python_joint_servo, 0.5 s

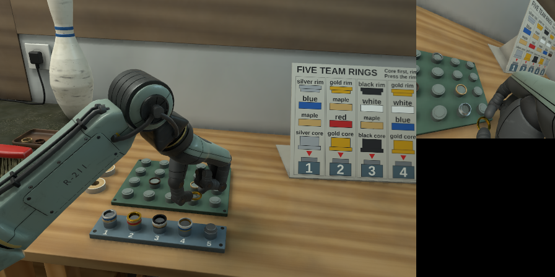R joints 58 7 117 4 -87 -7, 381 -414 55, 0 -1 -100, 64 -77 1, 9, tips 22 35 129, 24 74 131, 8 54 78, -13 50 69. Torso joints 661. Camera -110 -392 414, 90 -7 -42, -6 -100 4
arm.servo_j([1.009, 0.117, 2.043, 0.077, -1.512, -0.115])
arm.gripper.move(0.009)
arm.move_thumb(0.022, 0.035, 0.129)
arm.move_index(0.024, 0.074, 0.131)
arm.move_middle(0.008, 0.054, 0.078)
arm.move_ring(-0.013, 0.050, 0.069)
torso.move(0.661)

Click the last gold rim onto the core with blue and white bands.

arm.servo_j([1.093, 0.026, 2.128, 0.121, -1.529, -0.188])
arm.gripper.move(0.000)
arm.move_thumb(0.022, 0.039, 0.128)
arm.move_index(0.025, 0.069, 0.130)
